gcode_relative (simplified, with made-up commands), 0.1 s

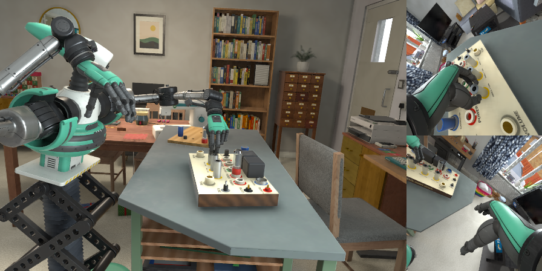R 343 -328 287, 1 0 -100, 100 0 1, 96, tips 15 -12 123, 21 106 124, 4 106 125, -13 107 122, -28 104 102. L 569 58 103, 0 -1 -100, -34 94 -1, 25, tips 15 -27 124, 23 -68 125, 6 -67 125, -11 -43 56, -22 -42 51. Base. Camera 684 -1038 433, -13 96 -24, 99 15 5

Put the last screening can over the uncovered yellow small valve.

T2 G91 G1 X0.3 Y-0.4 Z2.7 A0.0 B0.0 C0.0 S28.3
T2 M100 (ring) 0.1 0.7 1.1
